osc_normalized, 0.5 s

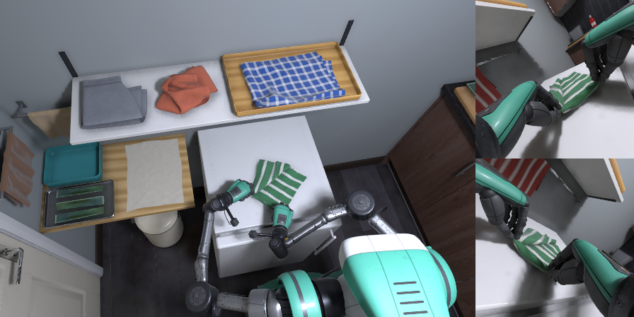R 431 130 42, 48 -15 -86, 78 -38 50, 0, tips 15 38 126, 21 51 126, 4 48 126, -13 47 121, -28 49 110. L 520 224 42, 19 -46 -87, -45 74 -50, 0, tips 14 -42 124, 21 -54 126, 4 -50 124, -12 -47 121, -28 -49 109. Base. Camera 19 432 1360, 45 -13 -88, -19 -98 4

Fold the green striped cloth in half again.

[-0.034, 0.032, -0.044, 0.005, 0.005, 0.000, 0.99, 0.000, 0.000, 0.000, 0.000, 0.000, 0.000, 0.000, 0.000, 0.000, 0.000, 0.000, 0.000, 0.000, 0.000, 0.000, -0.035, 0.035, -0.042, 0.006, 0.010, 0.002, 1.00, 0.000, 0.000, 0.000, 0.000, 0.000, 0.000, 0.000, 0.000, 0.000, 0.000, 0.000, 0.000, 0.000, 0.000, 0.000, 0.000, 0.000, 0.000]
